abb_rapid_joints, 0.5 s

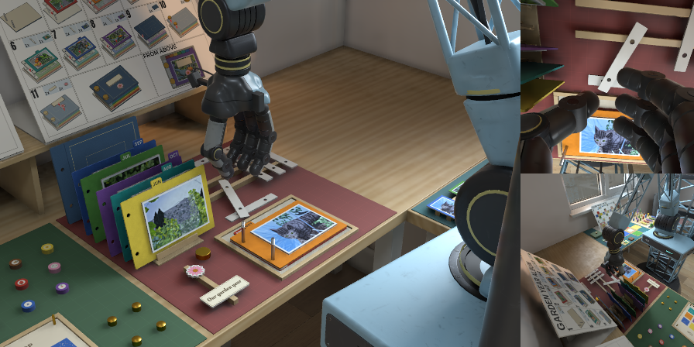R joints -10 20 -4 121 3 39 85, 588 57 103, -1 0 -100, 15 -99 0, 16, tips 0 -21 176, 30 18 178, 0 19 178, -30 19 178. Torso joints 361. Camera -335 735 747, 68 -54 -50, -62 -78 0
MoveAbsJ [-9.5,20.1,-4.1,121.3,2.7,39.2,84.7], vmax, fine, tool0;
g_MoveTo 16.2;
Set_thumb [0.0,-20.8,176.2];
Set_index [30.3,18.4,178.1];
Set_middle [0.0,18.7,178.4];
Set_ring [-30.3,18.5,177.9];
Set_torso [360.6];

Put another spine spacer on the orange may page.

MoveAbsJ [-6.8,28.8,-3.2,114.0,2.7,37.3,81.9], vmax, fine, tool0;
g_MoveTo 16.5;
Set_thumb [0.0,-21.4,176.2];
Set_index [30.3,18.2,178.6];
Set_middle [0.0,19.2,178.4];
Set_ring [-30.3,18.2,178.2];
